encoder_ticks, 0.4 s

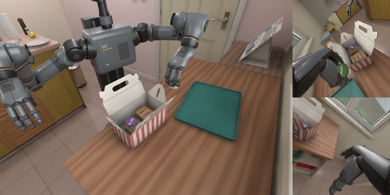R joints -17 61 53 133 78 -98 15, 386 -467 182, 0 0 -100, 100 0 0, 96, tips 17 -13 122, 29 106 123, 6 107 125, -18 107 121. L joints 75 56 -44 101 102 -77 -13, 576 58 207, 0 1 -100, -29 96 1, 45, tips 17 -15 124, 26 -77 125, 6 -77 124, -15 -71 121. Torso joints 665. Base. Camera 925 -314 539, -64 41 -65, 57 82 -5
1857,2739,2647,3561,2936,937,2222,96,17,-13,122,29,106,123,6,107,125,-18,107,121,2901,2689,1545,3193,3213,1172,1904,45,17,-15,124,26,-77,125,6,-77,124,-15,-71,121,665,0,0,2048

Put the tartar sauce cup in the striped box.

1854,2737,2645,3563,2934,939,2221,96,17,-13,122,29,106,124,6,107,125,-18,107,121,2976,2572,1495,3183,3187,1190,1969,30,18,-20,123,26,-74,124,6,-74,124,-15,-71,121,667,0,0,2048
